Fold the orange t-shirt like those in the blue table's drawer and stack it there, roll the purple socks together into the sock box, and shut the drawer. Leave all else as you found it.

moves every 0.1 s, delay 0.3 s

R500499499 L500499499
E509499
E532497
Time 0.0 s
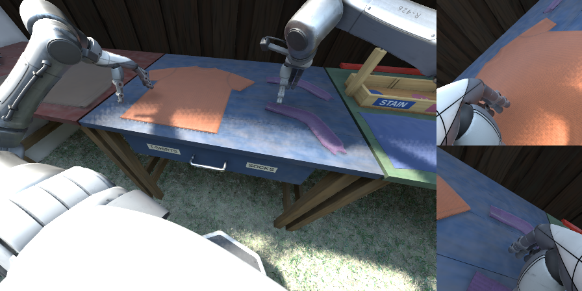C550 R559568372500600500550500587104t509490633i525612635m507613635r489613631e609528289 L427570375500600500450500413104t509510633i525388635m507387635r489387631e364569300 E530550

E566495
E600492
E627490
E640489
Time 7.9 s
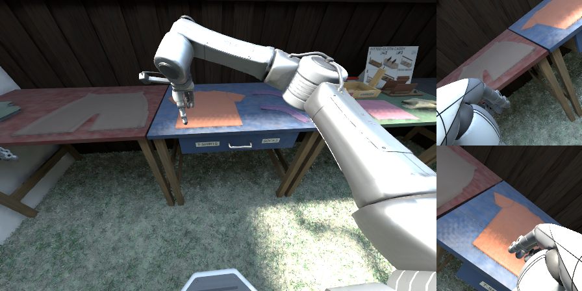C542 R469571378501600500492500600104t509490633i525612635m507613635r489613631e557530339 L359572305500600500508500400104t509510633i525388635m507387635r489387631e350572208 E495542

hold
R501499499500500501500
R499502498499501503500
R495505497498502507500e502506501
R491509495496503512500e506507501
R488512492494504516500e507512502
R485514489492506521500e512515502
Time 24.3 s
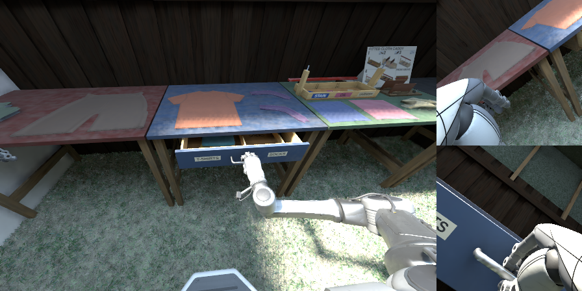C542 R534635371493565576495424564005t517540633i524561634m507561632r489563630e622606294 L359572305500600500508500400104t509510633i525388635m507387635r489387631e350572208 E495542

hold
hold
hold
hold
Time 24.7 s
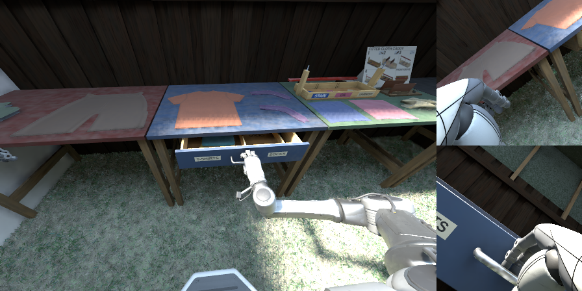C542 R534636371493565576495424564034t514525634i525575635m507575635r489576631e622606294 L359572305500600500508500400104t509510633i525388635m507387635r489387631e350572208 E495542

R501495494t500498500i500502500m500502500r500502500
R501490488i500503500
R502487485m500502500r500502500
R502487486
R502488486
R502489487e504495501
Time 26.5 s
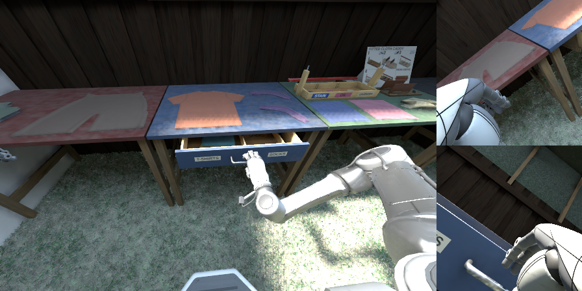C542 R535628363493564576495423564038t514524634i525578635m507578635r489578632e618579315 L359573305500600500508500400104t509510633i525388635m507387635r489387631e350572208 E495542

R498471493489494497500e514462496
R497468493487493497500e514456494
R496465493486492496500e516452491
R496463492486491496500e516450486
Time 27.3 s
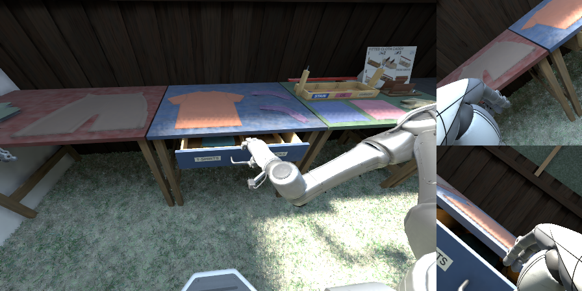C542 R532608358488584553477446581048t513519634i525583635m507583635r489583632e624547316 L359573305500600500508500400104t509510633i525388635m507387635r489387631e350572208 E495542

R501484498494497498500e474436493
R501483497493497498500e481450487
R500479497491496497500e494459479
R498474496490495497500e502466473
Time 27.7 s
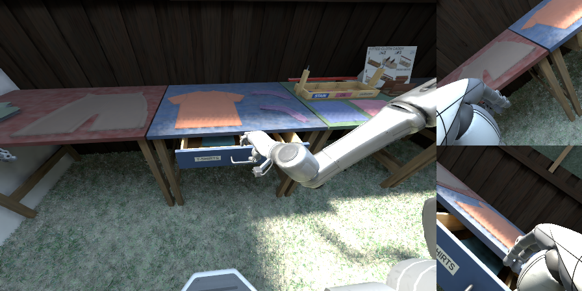C542 R531600355487590542470456585048t513519634i525583635m507583635r489583632e618517314 L359573305500600500508500400104t509510633i525388635m507387635r489387631e350572208 E495542

R497474495490494497500e505472474
R498478495491495498500e504479479
R499486497495497499500e502488488
Re500496496
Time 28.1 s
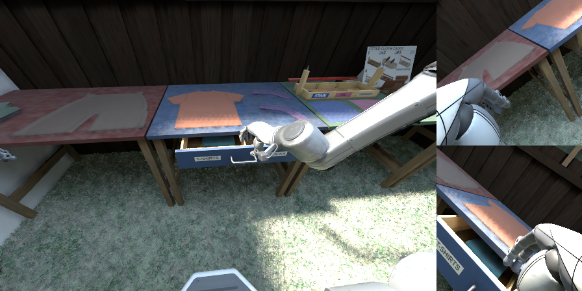C542 R531593354488594532464466587048t513519634i525583635m507583635r489583632e614499306 L359572305500600500508500400104t509510633i525388635m507387635r489387631e350572208 E495542

hold
hold
hold
hold
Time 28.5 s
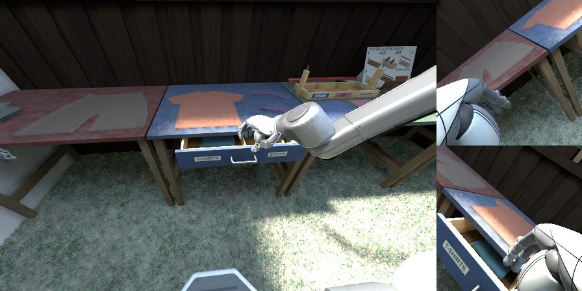C542 R530587353488597523459474588048t513519634i525583635m507583635r489583632e615493300 L359572305500600500508500400104t509510633i525388635m507387635r489387631e350572208 E495542

R501497499 L501496499
R501490499e499491501 L501490499e500491501
R501482499e499482501 L501481499e500482501
R501475499e499477500 L501475499e500476501
R501475499e500477499 L502474499e499475501
R501476499e500478500 L501475499e499476501
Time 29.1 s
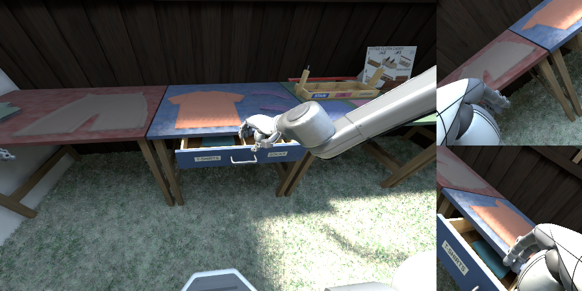C542 R530586352488597523459474588048t513519634i525583635m507583635r489583632e616493300 L359572305500600500508500400104t509510633i525388635m507387635r489387631e350572209 E495542

R501482499e499481504 L501482499e500480499
R501490499e499489504 L501491499
Re499497502
hold
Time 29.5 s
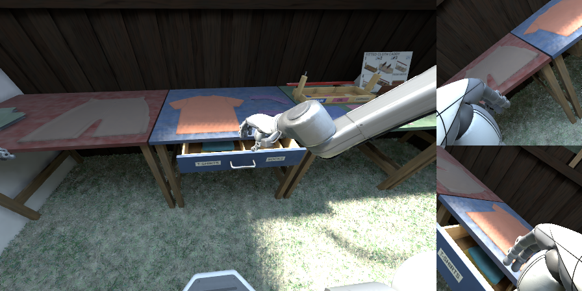C542 R530586353488597523459474588048t513519634i525583635m507583635r489583632e616492300 L359571305500600500508500400104t509510633i525388635m507387635r489387631e349571209 E495542

hold
R501499499
L501498499
B504500500
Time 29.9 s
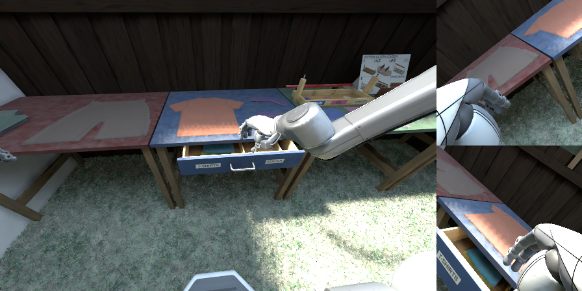C542 R530587352488597523459474588048t513519634i525583635m507583635r489583632e615493300 L359573305500600500508500400104t509510633i525388635m507387635r489387631e350572208 E495542

B512500500
B522499500
B531498500
B540498500
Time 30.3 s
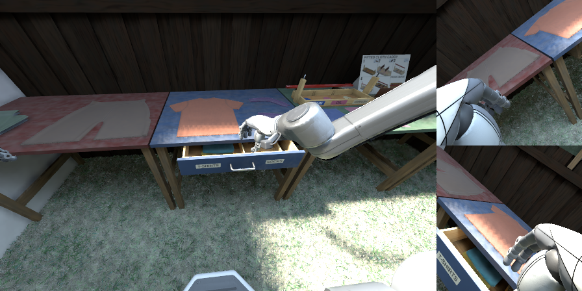C542 R530587353488597523459474588048t513519634i525583635m507583635r489583632e615493301 L359572306500600500508500400104t509510633i525388635m507387635r489387631e350572209 E495542

B547498500
B554498500
B559498500
B562497500
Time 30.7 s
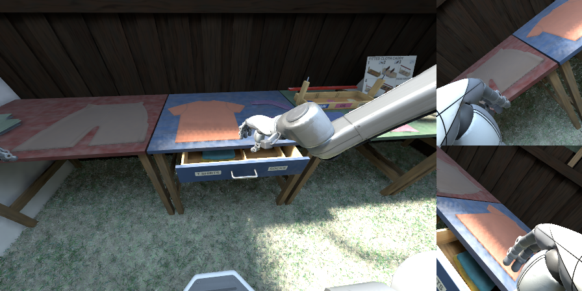C542 R530587353488597523459474588048t513519634i525583635m507583635r489583632e615493299 L359572306500600500508500400104t509510633i525388635m507387635r489387631e349572207 E495542

B564497500
B565497500
B565497500
B562497500
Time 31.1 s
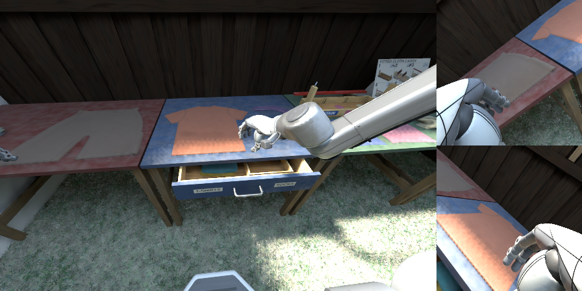C542 R530587353489597523459474588048t513519634i525583635m507583635r489583632e615493301 L359573306500600500508500400104t509510633i525388635m507387635r489387631e350572209 E495542

B558498500
B553498499
B546498499
B539498500
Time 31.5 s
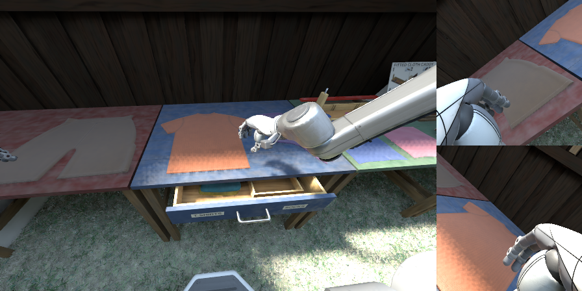C542 R530587352488597523459474588048t513519634i525583635m507583635r489583632e616493297 L359572305500600500508500400104t509510633i525388635m507387635r489387631e350572205 E495542

B530499500
B521499500
B511500500
hold
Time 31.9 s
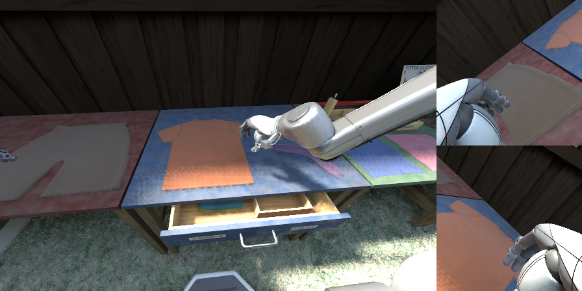C542 R530587352488597523459474588048t513519634i525583635m507583635r489583632e616493298 L359572305500600500508500400104t509510633i525388635m507387635r489387631e350572206 E495542

hold
hold
hold
hold
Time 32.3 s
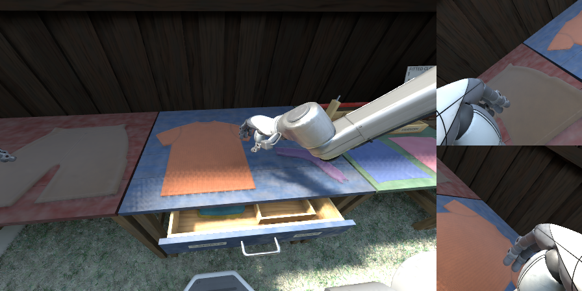C542 R530587352488597523459474588048t513519634i525583635m507583635r489583632e616493300 L359572305500600500508500400104t509510633i525388635m507387635r489387631e350572208 E495542

E506503
E516510
E523514
E520512
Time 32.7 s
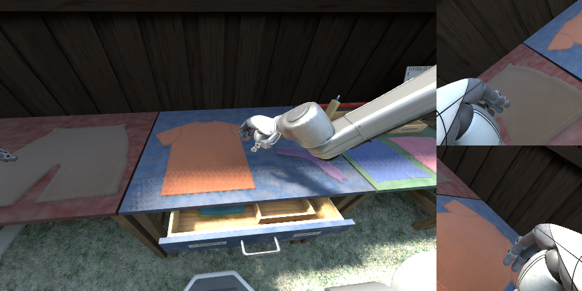C542 R530587352488597523459474588048t513519634i525583635m507583635r489583632e615493300 L359572305500600500508500400104t509510633i525388635m507387635r489387631e350572208 E495542

L501499499
hold
hold
hold
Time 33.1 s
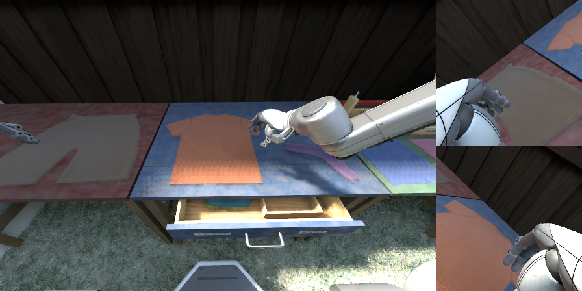C545 R539586350490597524466474591048t513519634i525583635m507583635r489583632e621492292 L365571317500600500500500400104t509510633i525388635m507387635r489387631e348571221 E499545

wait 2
R496501497500498500500t500502500i500498500m500498500r500498500 L507502506500503500500t500498500i500502500m500502500r500502500
R490503496499495499500t500501500i500499500m500499500r500496500e498505508 L512505513500506500500t501495501i500505501m500505500r500505500
R486505496499493499500t501510499i499495499m500497499e498509511 L516507519500508500500t501492500i500508500m500508500r500508500
R484505496499492499500t500501500i500498500m500499500r500499500e499512512 L518508521501509500500t502491500i500509500m500510500r500510500
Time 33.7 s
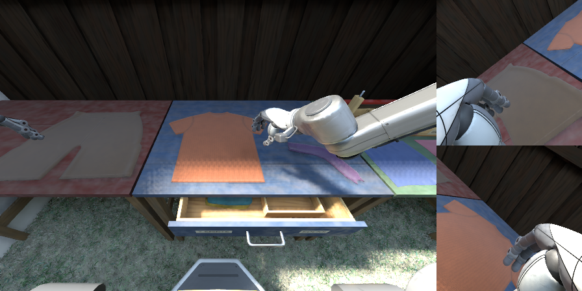C545 R540586350491597524467474591048t513519634i525583635m507583635r489583632e621492290 L366571318500600500499500400104t509510633i525388635m507387635r489387631e348571223 E500545

R482505495499491499500t500501500i500499500r500499500e498513513 L520508523501510500500t502490500i500510500m500511500r500511500
R481506494499491499500t500510498i500493499m500496499 L521509524501511500500t502490500i500510500m500511500r500511500
R480507494499490499500t500499500i500499500m500499500 L522510526501512500500t502489500i500511500m500511500r500511500
R479507494499489499500t500503500i500498500m500499500 L524511528501513499500t502489500i500511500m500511500r500511500
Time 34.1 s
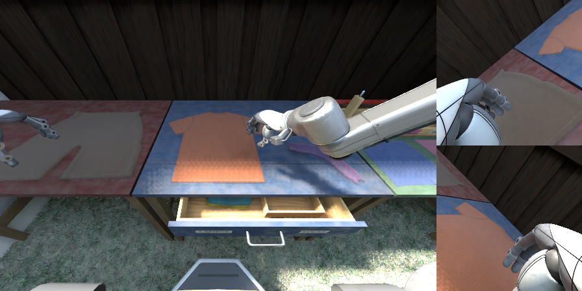C545 R535588349490597522459476588039t514525633i525580635m507581635r489580632e620495294 L372574326500600499489499401089t510502634i525397635m506395635r489395631e347567227 E500545

R477507494499489499500t499494502i500503501 L526511530501513499500t502489500i500511500m500511500r500511500
R476507493499489498500 L527512532501514499500t500499500i500501500m500501500r500506500
R476508493499488498500e480500517 L527512533502514499500t500490499i500506499m500503499r500505500
R475508493499488498500t500499500 L527512533502515499500t500501500i500502500m500502500r500501500e504498540
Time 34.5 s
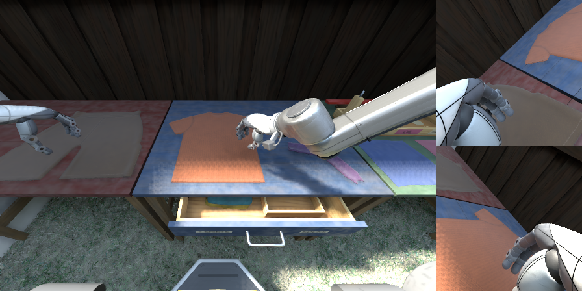C545 R527590347490598519448478583035t515527633i525577635m507579635r489579632e617497300 L379578335500600499475499403067t512491634i525408635m506408635r489407631e346561236 E500545

R474508493499487499500 L528513534502515499500t500497500i500505500m500505500r500503500
R473508493498487499500 L529514536502515499500t500498501m500504501
R473509492498487498500 L531514536502516500500t501488499i500506500m500502500
R473508492499487498500 L531513536502516500500t502474494i499514497m500506498
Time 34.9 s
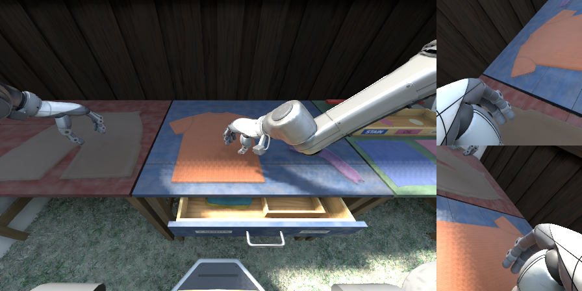C545 R515594344490598516433482572040t514523635i525579636m507579635r489579632e608497307 L391585350500600499453499412049t514481633i525417635m506415635r489416631e347554249 E500545

R473509492499487499500 L531513536501516500500t500501500i501500500m500501500
R473509492498487499500 L532514536501516499500i500496500
R473509493498487498500 L532514536501516499500
R473508493499487498500e471504513 L530514536502515500500
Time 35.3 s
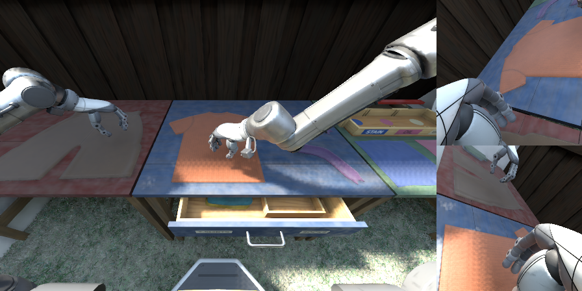C545 R505598341491599512421486560040t514523634i525579636m507579635r489579632e599499314 L401590363500600499437500422039t514475634i525421635m506418635r489418631e352564270 E500545

R473508492499488499500e472505513 L529513535502515500500
R474508492499488499500e474507512 L529512534501515500500
R475507493499488498500e475508511 L528512532501515500500
R476507493499488498500e475509510 L528512531501514500500
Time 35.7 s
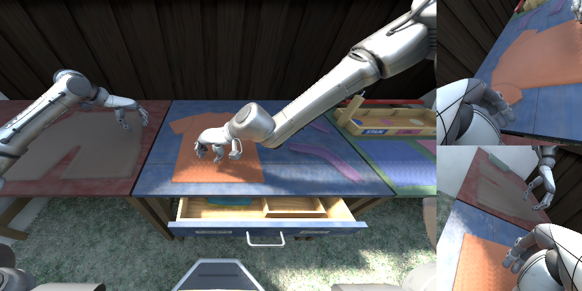C545 R493602338492599508411490545040t514523634i525579636m507579635r489579632e588501319 L414596378501600499421501439043t514478634i525420635m506419635r489418631e363572290 E500545

R476507493498489499500e475508509 L526511530501513500500
R477507493498490499500e475508508 L525510529502512501500
R479506494499490499500 L523510528502512501500
R480506494500490499500 L522509526501511500500
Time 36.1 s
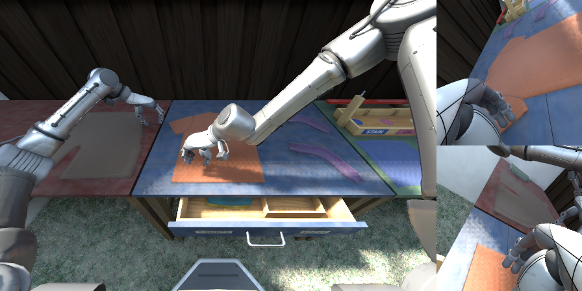C545 R482606336494600505404493529040t514523634i525579636m507579635r489579632e576502324 L425602393502600499410501457043t514479634i525420635m506419635r489418631e378575306 E500545

R482506495499491499500 L520509524501510500500
R483505495499492499500 L519508522501510501500
R485504495499493499500 L517507519501509501500
R488503495499494499500 L515505515501507501500
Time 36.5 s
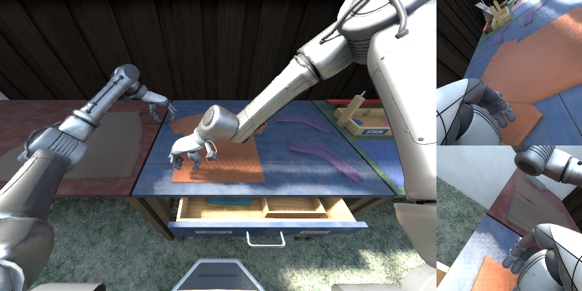C545 R473609333496600502401496514040t514523634i525579636m507579635r489579632e566505326 L435607405502600500403502474043t514479634i525420635m506419635r489418631e394572319 E500545

R493502497 L509502508501504501500
R498500498
hold
hold
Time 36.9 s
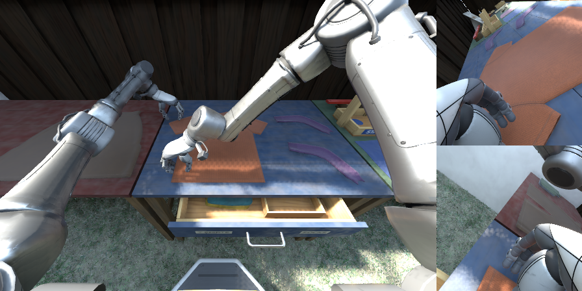C545 R466611331498600500400498502040t514523634i525579636m507579635r489579632e558507327 L442611414502600500401502488043t514479634i525420635m506419635r489418631e411566329 E500545

hold
L502499498
R501499500
R501499500 L503498496
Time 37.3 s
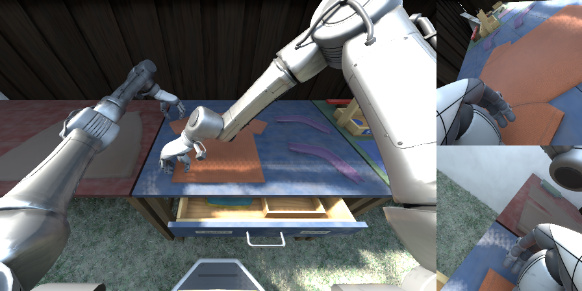C545 R464612331498600500400498501040t514523634i525579636m507579635r489579632e558507327 L443612416502600500400502490043t514479634i525420635m506419635r489418631e413565330 E500545

hold
hold
hold
R502502499 L502501498
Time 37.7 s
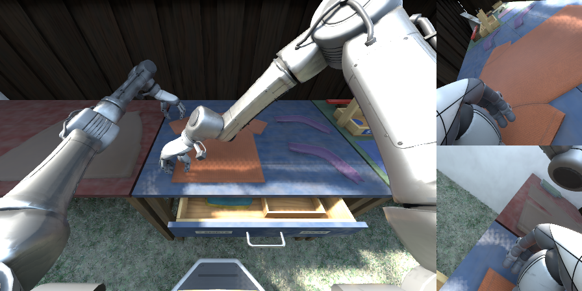C545 R464612331498600500400498501040t514523634i525579636m507579635r489579632e558507327 L444612416501600500400501490043t514479634i525420635m506419635r489418631e413565330 E500545

R502505499 L502504498
R501508499 L501507497
R501509499 L501509497
R501510499 L501510498
R501510499 L501510498
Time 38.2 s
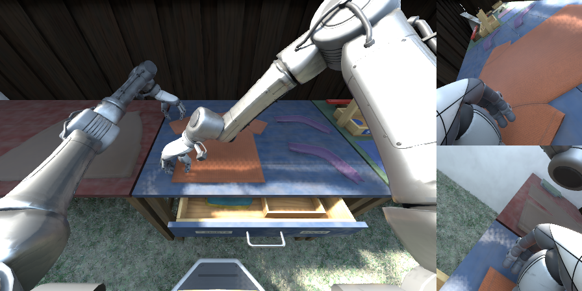C545 R465613331498600500400498501040t514523634i525579636m507579635r489579632e558508328 L444613416501600500400501490043t514479634i525420635m506419635r489418631e413566330 E500545

R501510499 L501509498
R501509499 L501509498
R501508499 L501507498
R501507499 L501506497
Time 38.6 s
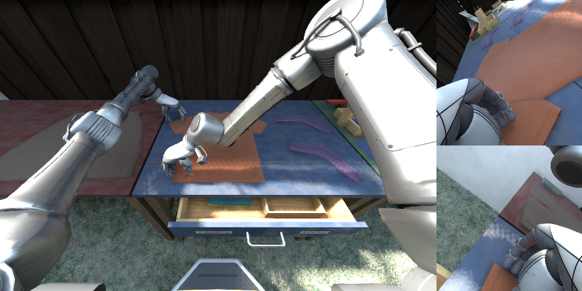C545 R465617331498600500400498501040t514523634i525579636m507579635r489579632e558512329 L444617416501600500400501490043t514479634i525420635m506419635r489418631e414568330 E500545

hold
R501502499
hold
L501501498
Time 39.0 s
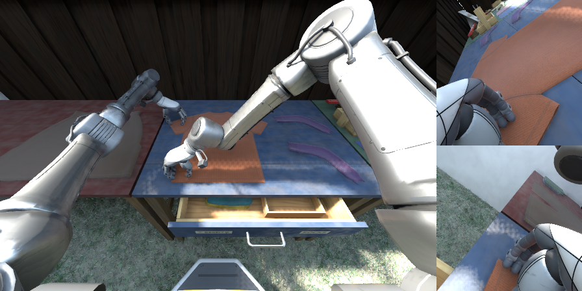C545 R465621331498600500400498501040t514523634i525579636m507579635r489579632e558515330 L444620416502600500400502490043t514479634i525420635m506419635r489418631e415569330 E500545

hold
Rt500502500i500498500m500499500r500498500 Lt500498501m500502500r500502500
R502502499t500504499r500496500 L502501498t500496500m500501500r500504500
R503502499t501513498i499493499m500497500r500494500 L503501498t501486498i500506500m500504499r500506500
R504502499t502524494i499487497m500494499 L504501498t502473493i499514498m500508498r500505500
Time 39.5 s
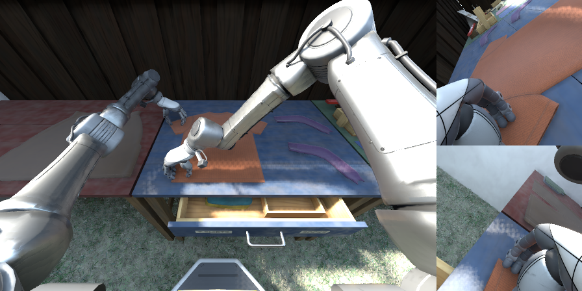C545 R465621332499600500400499501040t514523634i525579636m507579635r489579632e557515331 L444621416501600500400501490044t514479634i525420635m506419635r489418631e415569330 E500545

Rt503534488i498481494m499490497r500497500 L504501498t504463487i499520495m500511497r500504500
R503501499t503531487i499482494m499489497r500496500 L503500498t503469487i499519494m500512497r500504500
R504500499t501517493m500491498r500495500 L503499498t500484494i499512497r500506500
R504499499t499510497i499490498m500495500r500495500 L504498498t499494499i499508498m500505500r500506500
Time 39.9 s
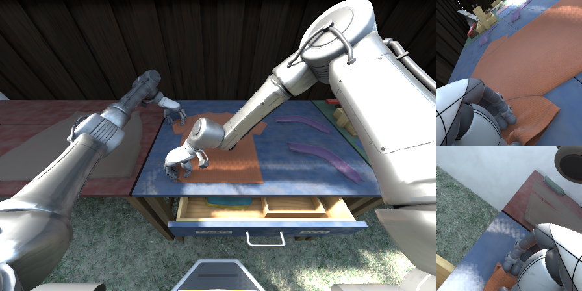C545 R466621331499600500400499501017t517538631i524569634m507574634r489573632e558515331 L445621416501600500400501490018t517461631i524429634m506425634r489424631e415570330 E500545

R504499499t499508498r500496500 L504498498t498497500i499508499r500505500
Rt499506498i499490498m500497500r500496500 L504499498t498499501r500505500
R503500499t499505499m500497500r500496500 L503499498t498500501i499507499m500502501r500505500
R503500499t499504500i500492498r500496500 L504499498t498500501
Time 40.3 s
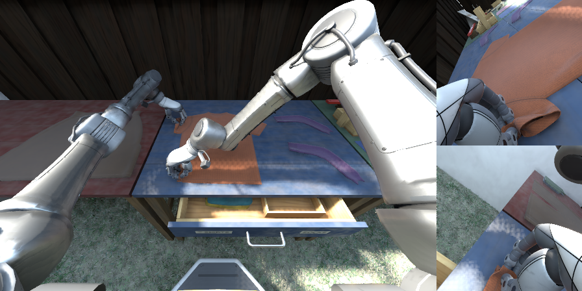C545 R467621331498600500400498501000t519550628i524565633m506566633r489568632e559516331 L446621416501600500400501490000t519449627i524434633m506434633r489431631e416570330 E500545

R504500499t499506498i499491497m500497499 L504499498t499497499i500506498m500502500r500503500
R504500499t500508497i499490497m500496499r500497500 L504499498t499494498i500507498m500503499r500502500
R504500499t500511495i498488496m500495498 L503499498t500490496i499509497m500504499r500502500
R503500499t501515493i498486495m500494498 L503499498t501482492i498513495m500506498
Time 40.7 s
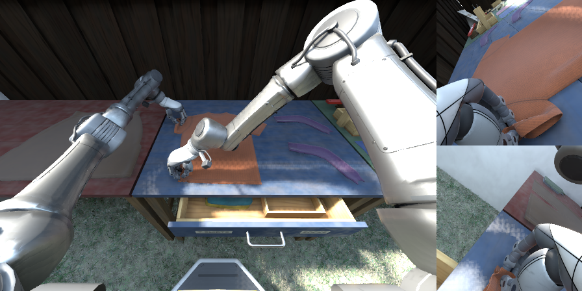C545 R467621331498600500400498501000t519549630i524564634m506565634r489564632e560516331 L447621416501600500400501490000t519452630i524436634m506436634r489436631e416570330 E500545

R503501499t501520490i497483493m500492497r500499500 L504499498t502477488i498516493m500508497r500501500
R503501499t502525486i497480491m500491496r500499500 L504499498t502474486i498519492m499509496r500501500
R504501499t503526486i497479491 L504499498t503474486i497520492r500502500
R504501500t503527486m499491497r500498500 L504499498t503474485m499509496
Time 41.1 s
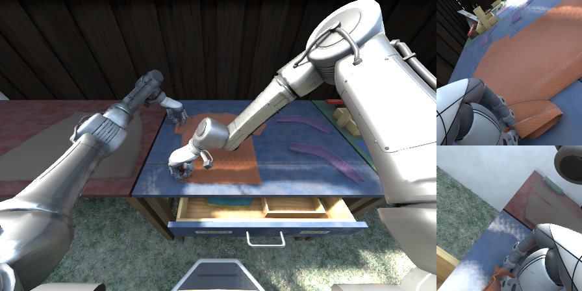C545 R468621331498600500400498501000t519548630i525563634m506563634r489561632e561516331 L448621416501600500400501490000t519452630i524436634m507438634r489438631e417570330 E500545

R504501500t503527485i498478490m499491496 L504499498t503474485i496521491m500510496r500502500
Rt503527485i499477490m499490496 Lt503473485
R502501499t503527485i499476490m500490496r500498500 Lt503473485
Rt503527484 Lt503473485i497522491m500510496r500501500
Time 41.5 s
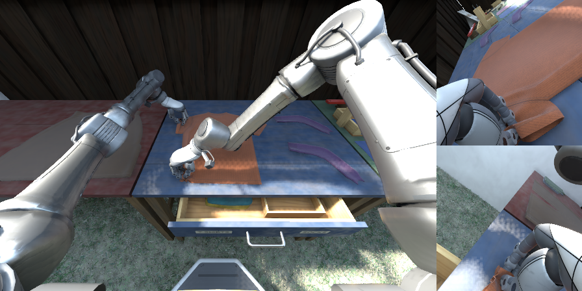C545 R469621331498600500400498501000t519550630i522564635m506562634r489560632e562516331 L449621416501600500400501490000t519450630i524436635m506439633r489440631e417570331 E500545

Rt503527484 Lt503473485
Rt503527484i493478490m499489495r500498499 Lt503473484i497523490r500501500
Rt503527485i491481491 Lt503472484i497523490m499511495r500502500
Rt503526485 Lt503472484
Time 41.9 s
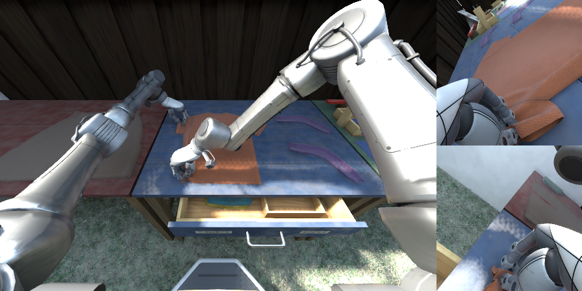C545 R470621331498600500400498501000t519551630i530560634m506562634r489558632e563516331 L449621416501600500400501490000t519450630i524436635m506439634r489441631e417570331 E500545

Rt503526485i493478490 Lt503472484i499524489
Rt503526485m501489495r500498500 Lt503471484
Rt503526485 Lt503472484
Rt503527485i493477489m500488495 Lt503472484i494522490m500511495
